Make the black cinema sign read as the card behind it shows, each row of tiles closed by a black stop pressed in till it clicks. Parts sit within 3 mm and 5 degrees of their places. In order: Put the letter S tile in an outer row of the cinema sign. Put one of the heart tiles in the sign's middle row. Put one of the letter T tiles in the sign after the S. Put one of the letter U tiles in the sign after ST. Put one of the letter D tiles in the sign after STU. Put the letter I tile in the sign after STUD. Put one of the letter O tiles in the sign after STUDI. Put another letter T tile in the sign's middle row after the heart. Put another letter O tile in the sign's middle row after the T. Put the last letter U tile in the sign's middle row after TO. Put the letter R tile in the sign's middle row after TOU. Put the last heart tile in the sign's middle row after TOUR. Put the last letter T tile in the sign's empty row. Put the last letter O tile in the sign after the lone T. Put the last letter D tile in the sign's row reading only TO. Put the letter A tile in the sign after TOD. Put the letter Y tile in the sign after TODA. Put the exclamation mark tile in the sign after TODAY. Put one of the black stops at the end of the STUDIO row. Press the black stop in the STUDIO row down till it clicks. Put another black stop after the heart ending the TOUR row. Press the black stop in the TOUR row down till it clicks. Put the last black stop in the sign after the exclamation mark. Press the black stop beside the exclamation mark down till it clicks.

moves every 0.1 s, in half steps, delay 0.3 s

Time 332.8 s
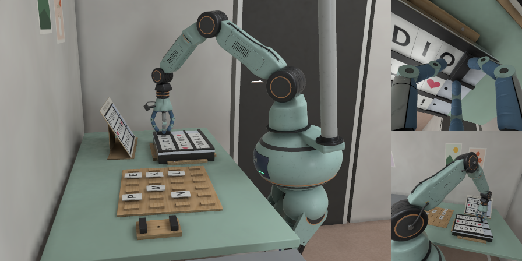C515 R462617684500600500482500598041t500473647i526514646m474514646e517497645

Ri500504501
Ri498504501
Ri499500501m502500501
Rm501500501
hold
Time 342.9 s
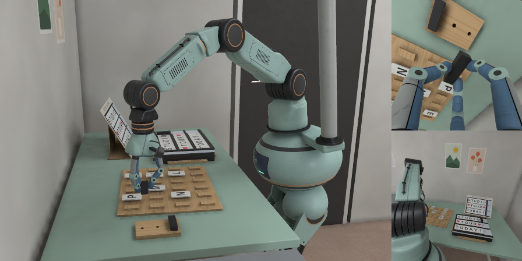C515 R465607501499600500400499492028t500483647i519514649m480514649e522506555

R507502607500524500500
R509500606502524499500
R510500608502524499500
R508500609502524499500
R507500607502524499500
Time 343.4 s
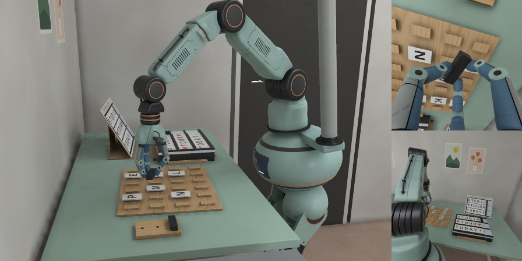C515 R467607528499600499401499515028t500483647i519514649m480514649e524491570

R508500609502524499500
R509500606502524499500
R509500606500522500500
R507500607500524500500
R508500609502524499500
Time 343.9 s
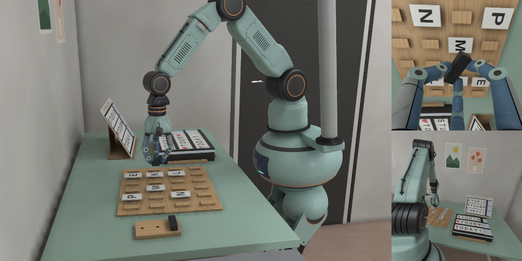C515 R469607560500600500408500539028t500483647i519514649m480514649e526481587

R509500606502524499500
R509500606503524501500
R507500607503524501500
R509500606502522499500
R508500609502524499500
